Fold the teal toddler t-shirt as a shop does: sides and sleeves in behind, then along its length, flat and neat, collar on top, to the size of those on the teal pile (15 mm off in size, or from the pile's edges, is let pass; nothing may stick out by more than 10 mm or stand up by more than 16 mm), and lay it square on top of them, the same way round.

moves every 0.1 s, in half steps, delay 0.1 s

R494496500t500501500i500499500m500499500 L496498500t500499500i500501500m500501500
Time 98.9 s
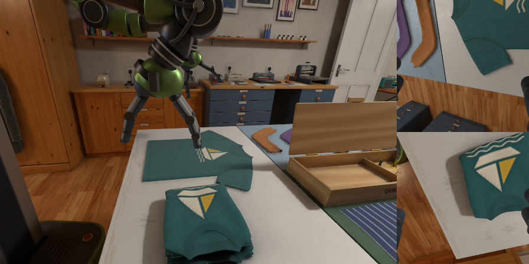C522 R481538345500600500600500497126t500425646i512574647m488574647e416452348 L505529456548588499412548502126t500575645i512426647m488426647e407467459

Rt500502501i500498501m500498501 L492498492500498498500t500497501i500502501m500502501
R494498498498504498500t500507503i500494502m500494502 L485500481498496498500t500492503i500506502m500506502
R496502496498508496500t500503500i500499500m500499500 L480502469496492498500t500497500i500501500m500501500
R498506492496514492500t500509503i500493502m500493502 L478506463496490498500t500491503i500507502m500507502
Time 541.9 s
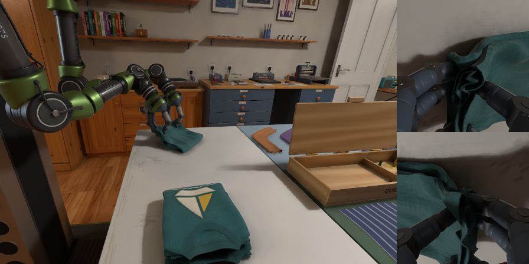C522 R462573443515599502407513535004t500490643i512510645m488510645e402533370 L473573464508599487584487448005t500511643i512489645m488489645e371534460

R514464493504500504500 L514464495500500504500i500508497m500507498
R516464493t500509497i500492497 L516464495502500504500t500490496
R517464491504500502500 L518464493502500506500
R519464491502500502500m500493497 L520464493
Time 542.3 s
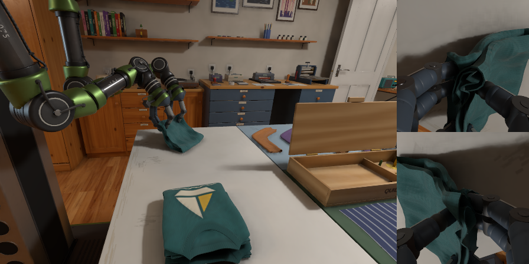C522 R465567442513599504407511535004t500490643i512510645m488510645e403532371 L476567463505599488585489448005t500511644i512488645m488489645e376535461

R519466491502500504500 L520464493500500506500i500509497
R519466491502502504500t500509496m500492497 L520466493m500508497
R519468491504502504500 L520466493500500504500
R518470493 L520468493502500504500
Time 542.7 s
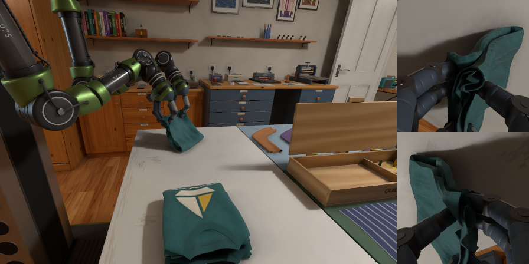C522 R469561441511599505407508536004t500490643i512510645m488510645e405532372 L480561462502599488585492448005t500510644i512488646m488489645e382535462

R517472491504500502500 L518470495502498506500
R516474493504500502500 L518472495
R516474491504500504500 L516476495500500504500
R514476493 L516476493500500504500
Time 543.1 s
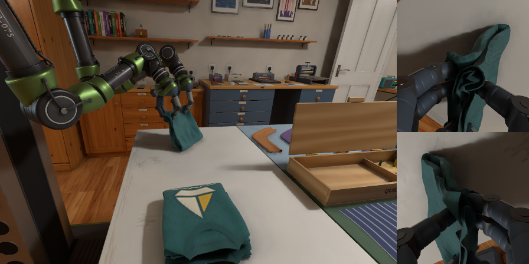C522 R472556440509599508407506536003t500490643i512510645m488510646e407531373 L483556462499599489586495449005t500510644i512488646m488489645e389534464

R512478493502500504500 L512478495500500504500
R512480495 L512480495500500504500
R510482495502500502500 L508484496500500504500
R506484496502500502500 L508484496502500504500
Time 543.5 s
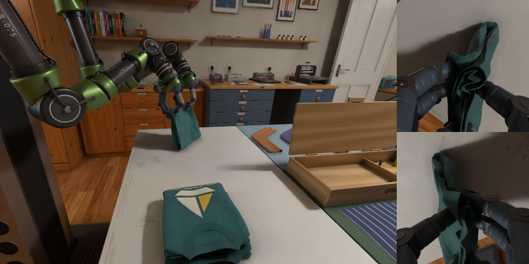C522 R475552439507599509407503536003t500490643i512510645m488510646e409531375 L486552461497599489586497449005t500510644i512488646m488489645e394534464

R504486496502500502500 L506486498
R504488496502500502500 L504486498502500502500
R502488496502500502500 L502488498500500502500
R500490498502500502500 L500490498500500504500
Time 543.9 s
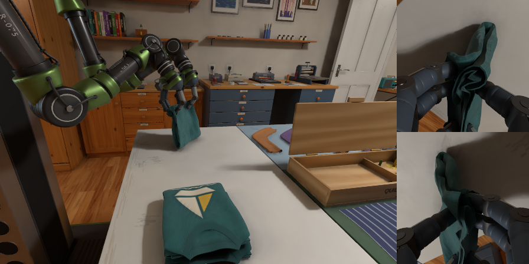C522 R476550439506599510407502536003t500490643i512510645m488510646e410530375 L487550461495599490586499449005t500510644i512488646m488489645e397533464

R500492498502500502500 L500492498
hold
hold
hold
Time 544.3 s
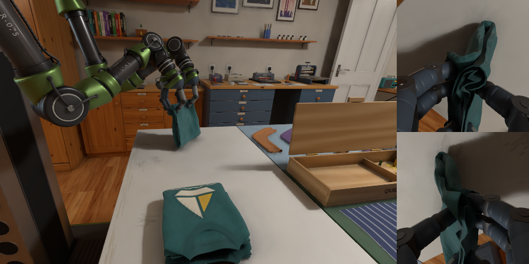C522 R476549439505599511407500536003t500490643i512510645m488510646e411530376 L487549461493599490586501449005t500510644i512488646m488489645e399533465

hold
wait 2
R498498496
hold
hold
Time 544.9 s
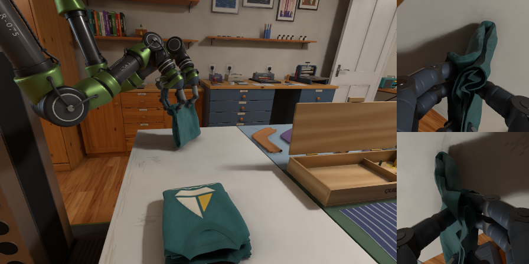C522 R476549439505599511407500536003t500490643i512510645m488510646e411530376 L487549461493599490586501449005t500510644i512488646m488489645e399533465

hold
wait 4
R498494498 L498492498
R498482498e500482500 L498480498e502482500
R498462498e500464500 L498462498e502464500
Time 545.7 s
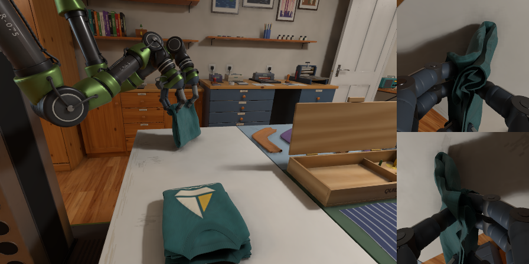C522 R476549438504599511407500536003t500490643i512510645m488510646e411530376 L487549461493599490586501449005t500510644i512488646m488489645e399533465

R498444498e502448502 L498444500e504448500
R498436498e504446504 L498434498e506446502
R498440498e502448502 L498440498e506448502
R498444498e502450502 L500444498e504448500
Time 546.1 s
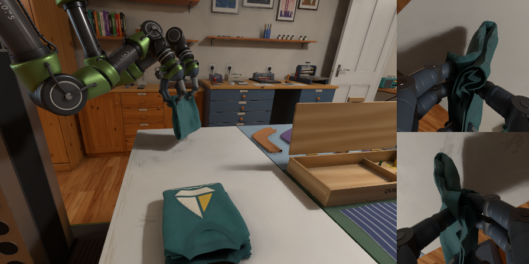C522 R476539438505599511407500536003t500490643i512510645m488510646e411523376 L487539461493599490586500449005t500510644i512488646m488489645e400526465

R498448498e500450500 L498450500e502448500
R498452498e500448498 L498452500e500448500
R498464498e498452496 L498464498e494452500
L498480498
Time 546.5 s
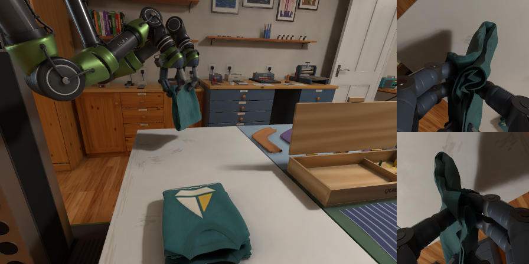C522 R476530438505599511407500536003t500490643i512510645m488510646e411514376 L487531461493599490586501449005t500510644i512488646m488489645e400517465

hold
hold
hold
hold
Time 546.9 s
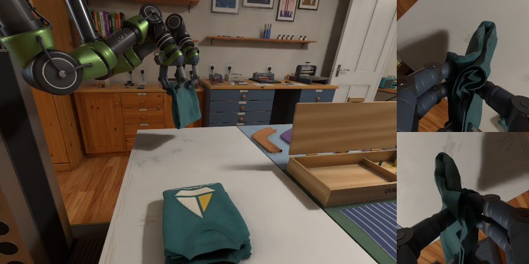C522 R476529438505599511407500536003t500490643i512510645m488510646e411510375 L487529461493599490586501449005t500510644i512488646m488489645e399513465

hold
hold
hold
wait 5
B499496493
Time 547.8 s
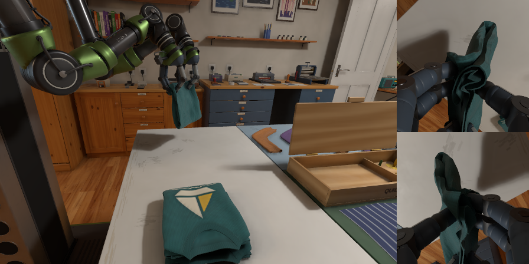C522 R476529438505599511407500536003t500490643i512510645m488510646e411510376 L487529461493599490586501449005t500510644i512488646m488489645e399513465

B496487477
B493476459
B492471450
B493472454
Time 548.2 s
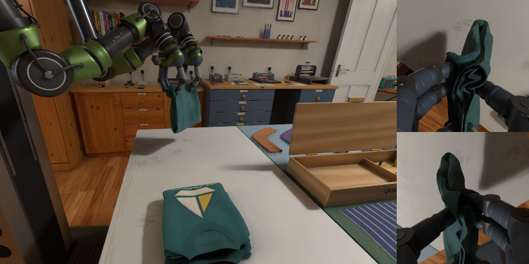C522 R477529424505599510410500544003t500490643i512510645m488510646e408511368 L490529445492599490581500442005t500510644i512488646m488489645e402513458

B495480468
B498492485
B500501490
B502504483
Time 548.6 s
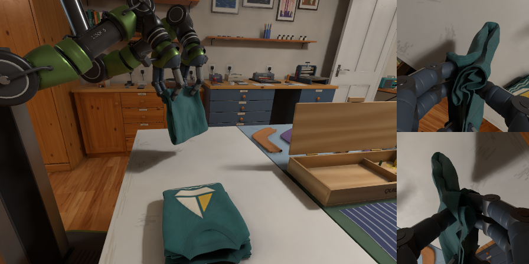C522 R477529404506599511414500551003t500490643i512510645m488510646e403510355 L491529425492599492576501435005t500510644i512488646m488489645e406513445

B504504469
B505504457
B506503447
B507503438
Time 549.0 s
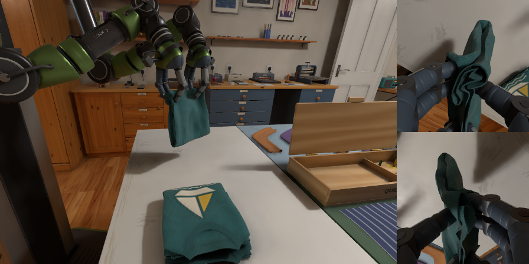C522 R480529398507599509419500559003t500490643i512510645m488510646e401510354 L497529417491599491570500428004t500510644i512488646m488489645e412513443

B507504431
B508505425
B508506422
B509506420
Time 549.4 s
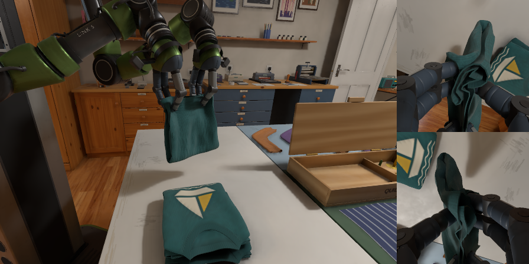C522 R482529375509599508433500574003t500490643i512510645m488510646e396510349 L502529390489599494553501415004t500510644i512489646m488489645e424513434

B508506420
B509505422
B508505426
B508505431
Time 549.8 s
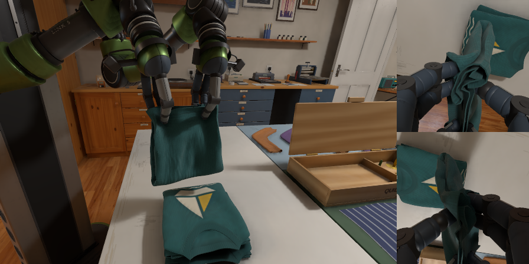C522 R479529350511599506452500588003t500490643i512510645m488510645e389510345 L502529360488599497532501405004t500510644i512489646m488489645e436513421

B506504439
B505504448
B504503459
B503502470
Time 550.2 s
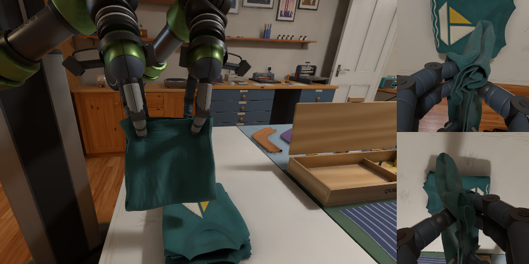C522 R473529333511599504468500595003t500490643i512510645m488510645e383510343 L497529339488599499516501401004t500510644i512489646m488489645e443513410

Ri500492497 B502501482
hold
hold
hold
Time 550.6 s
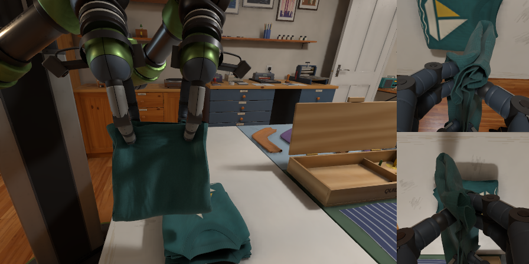C522 R471529328512599503472500596003t500490643i512510645m488510645e381510342 L495529333488599499511501401004t500510644i512489646m488489645e445513405

hold
hold
hold
hold
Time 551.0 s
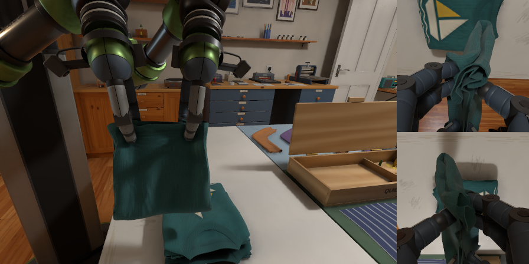C522 R471529329512599503472500596003t500490643i512510645m488510645e381510342 L495529334488599499511501401004t500510644i512489646m488489645e445513406

hold
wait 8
R500498508502500500500 L500498508502500500500
R503500516504500500500 L503500516504500500500
R505500524506500502500 L505500524506500502500
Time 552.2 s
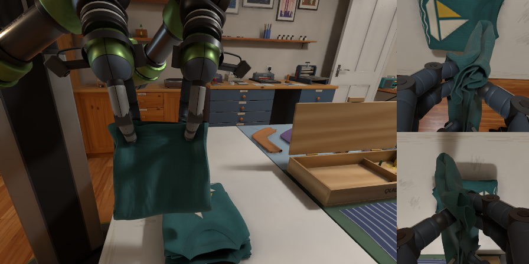C522 R471529329512599504472500596003t500490643i512510645m488510645e381510342 L495529334488599500511501401004t500510644i512489646m488489645e445513406

R508502528506500502500 L508500528506500502500
R508500530506502502500 L510500531508500502500
R510502533508502502500 L510502533508500502500
R510502537510500501500 L510502535508500502500
